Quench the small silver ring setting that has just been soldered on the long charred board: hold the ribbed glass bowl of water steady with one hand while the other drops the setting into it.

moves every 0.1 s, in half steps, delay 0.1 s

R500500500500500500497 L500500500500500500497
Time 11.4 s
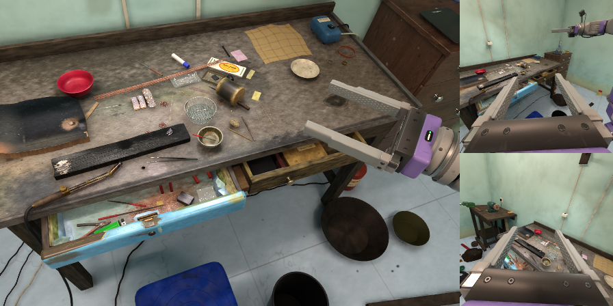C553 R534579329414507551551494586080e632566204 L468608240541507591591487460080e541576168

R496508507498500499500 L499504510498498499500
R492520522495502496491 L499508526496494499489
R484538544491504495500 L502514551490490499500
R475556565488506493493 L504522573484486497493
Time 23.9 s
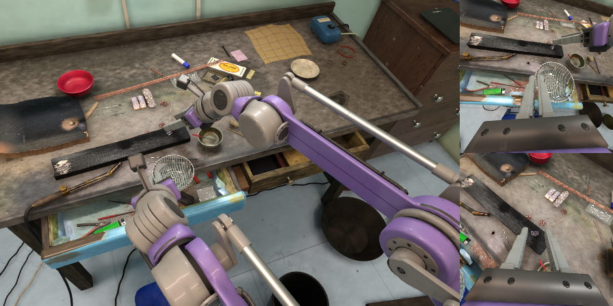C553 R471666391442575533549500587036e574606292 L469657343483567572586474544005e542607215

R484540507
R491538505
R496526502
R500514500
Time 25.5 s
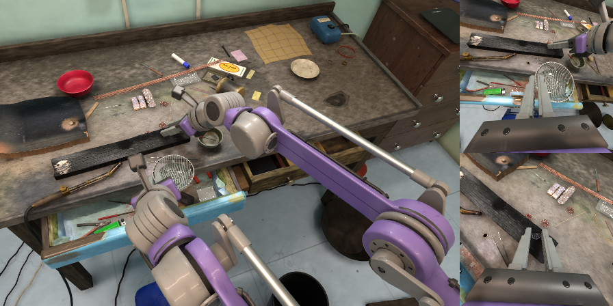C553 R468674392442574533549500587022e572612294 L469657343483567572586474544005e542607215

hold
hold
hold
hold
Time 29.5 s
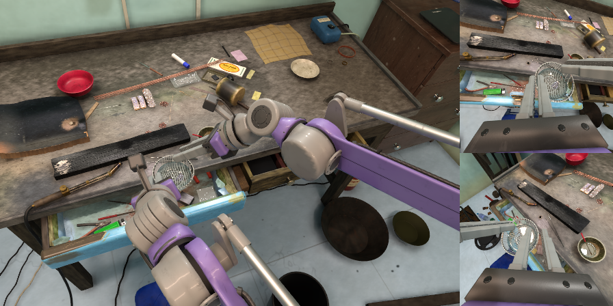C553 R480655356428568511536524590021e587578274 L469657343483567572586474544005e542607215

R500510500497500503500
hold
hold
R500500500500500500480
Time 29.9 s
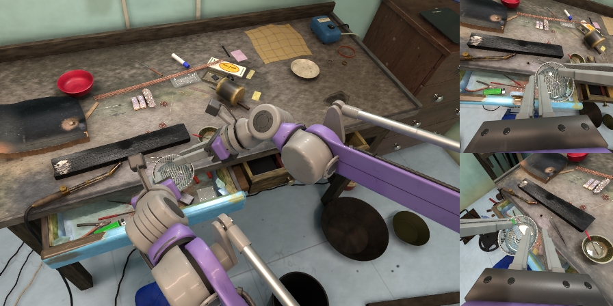C553 R480657356426567510535526590021e587579275 L469657343483567572586474544005e542607215

hold
hold
hold
hold
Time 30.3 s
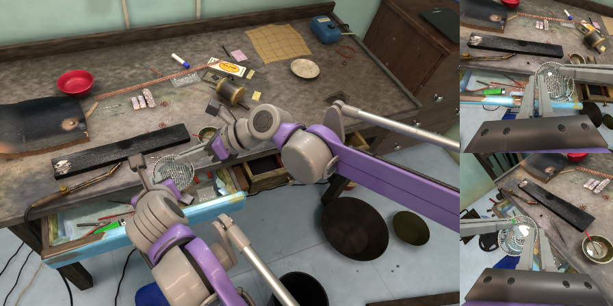C553 R480657356426567509535526590006e587579275 L469657343483567572586474544005e542607215

R500500500
hold
hold
L500498500500498500515
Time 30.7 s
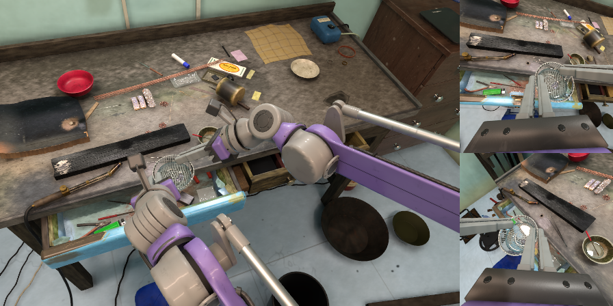C553 R480657356426567509535526590005e587579275 L469657343484567572586474544005e542607215

hold
hold
hold
hold
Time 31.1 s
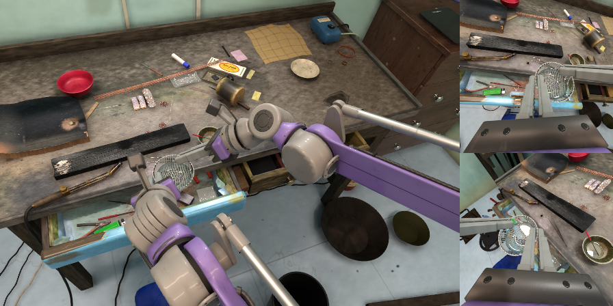C553 R480657356426567509535527590005e587579275 L469657343484567572586474544005e542607215

hold
hold
hold
L500494500500500500503
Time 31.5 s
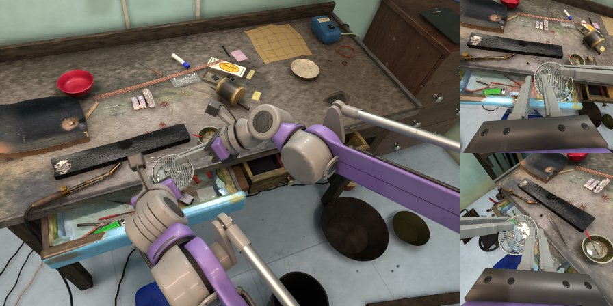C553 R480657356426567510536526590005e587579275 L469657343483567572586474544020e542607215

L500482500
L499464494500500500508
L497442485
R502498504 L493436468500500500509
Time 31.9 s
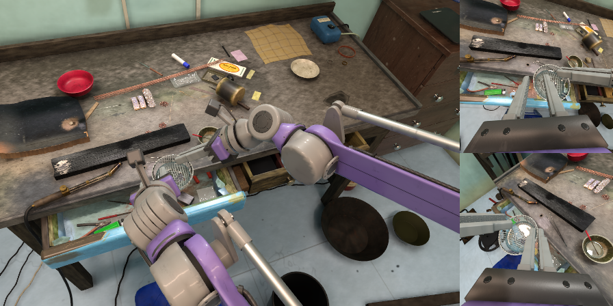C553 R480657356426567510536526590005e587579275 L469651342483567572586474544031e542605214

R503498513500502500500 L488446446
R507498526500506500500 L486456429
R513498544500510500500 L486462423
R517500561500514500500 L487470434
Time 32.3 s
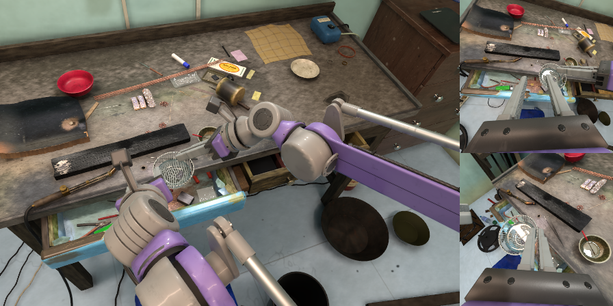C553 R481657361427567512538526589005e587580277 L466639330483567572586474545040e544591203

R519500573500516500500 L490480455
R523500582499516502500 L494490476
R523500585499518502500
R523498585500518500500
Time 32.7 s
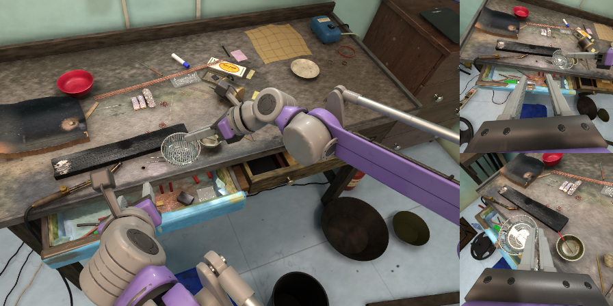C553 R486657377429567520548526583005e586585284 L465636321483567572586474544040e545587199

R522498583500518500500
R523500585502520501500
R523500585502518501500
R523498585500518500500
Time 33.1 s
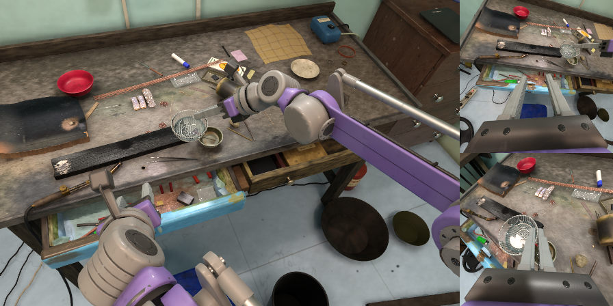C553 R490657396432567530560526576005e586593292 L465636321483567572586474544040e545587199

R523498582500518500500
R523512576502518501500
R520532566502518501500
R513546547500516500500
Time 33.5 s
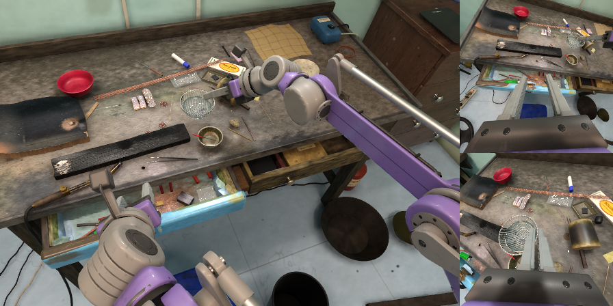C553 R496659414437567539569526567005e585605300 L465636321483567572586474544040e545587199

R506550524500514500500
R503542505500510500500
R501526498500506500500
R500516497500504500500
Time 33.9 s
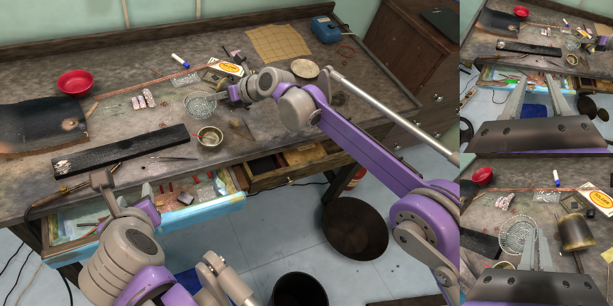C553 R497669419441567545575526561005e584608301 L465636321483567572586474544040e545587199

R500512500501502498500
R500510500503500497500
R500508500
R500506500501500498500
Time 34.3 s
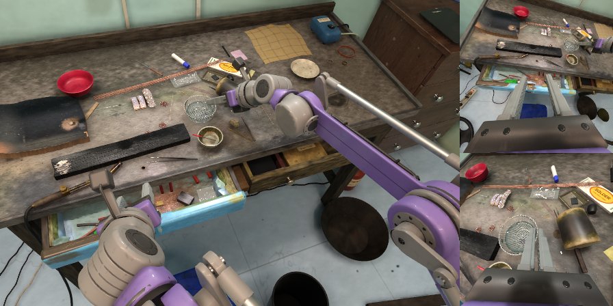C553 R497672419442567547576524560005e583608301 L465636321483567572586474544040e545587199

R500506500
hold
hold
hold
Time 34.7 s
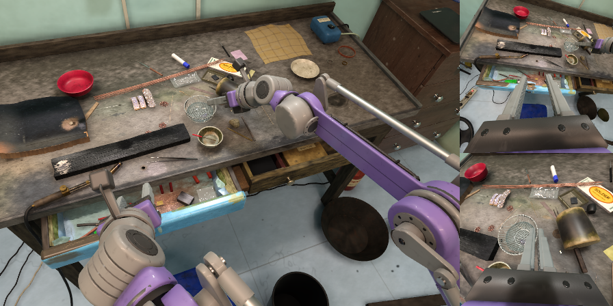C553 R497672419443567547577524560005e583608301 L465636321483567572586474544040e545587199

hold
hold
R500500500500500500500
hold
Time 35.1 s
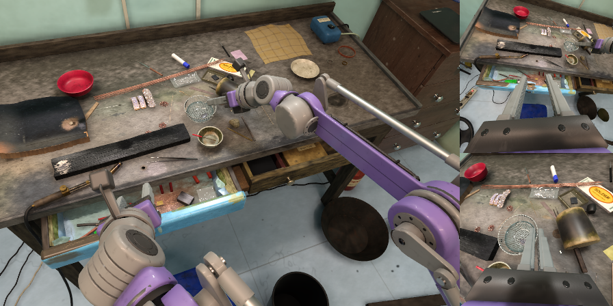C553 R497672419443567547577524560005e583608301 L465636321483567572586474544040e545587199

hold
hold
R500500500500500500515
hold
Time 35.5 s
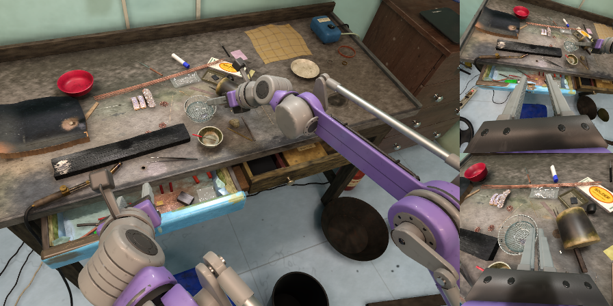C553 R497672419443567547577524560005e583608301 L465636321483567572586474544040e545587199

hold
hold
R500500500500500500503
R500494500
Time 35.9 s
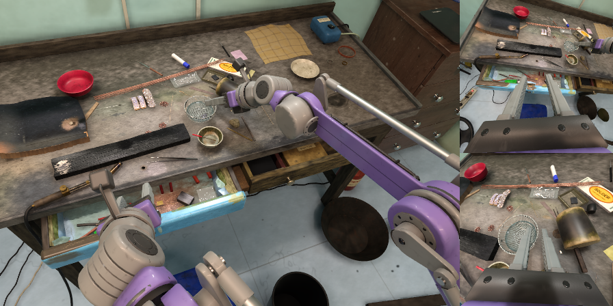C553 R497672419443567547577524560023e583608301 L465636321483567572586474544040e545587199

R498484499501500498508
R505462497
R514438496500500500509
R536436491
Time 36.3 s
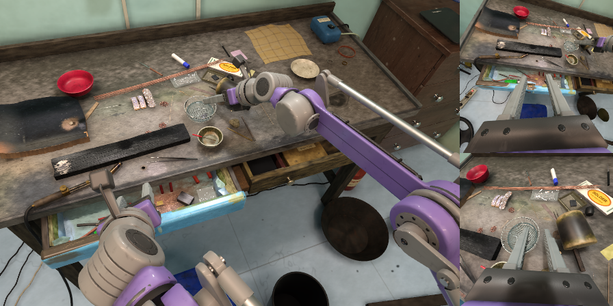C553 R498666418443567547577523560038e585604299 L465636321483567572586474544040e545587199

R560450485
R572460482
R575464479
R561472483
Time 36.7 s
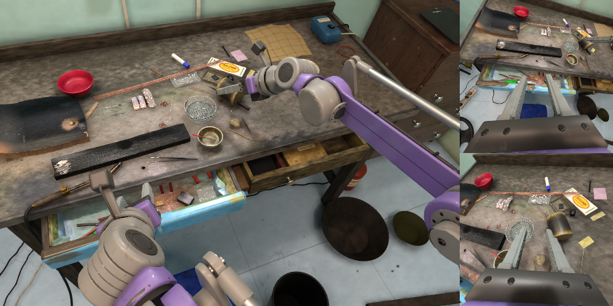C553 R509656416443567547577523560040e590593294 L465636321483567572586474544040e545587199

R539482491
R519492495
hold
hold
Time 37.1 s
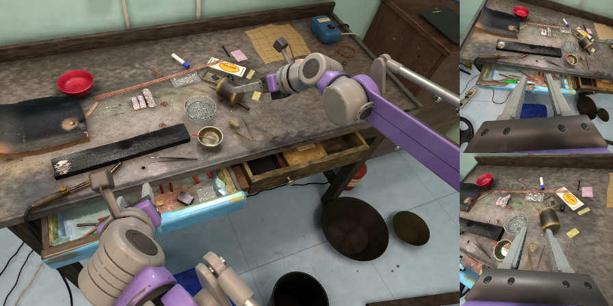C553 R519651413443567547577523560040e594586290 L465636321483567572586474544040e545587199

hold
hold
hold
hold
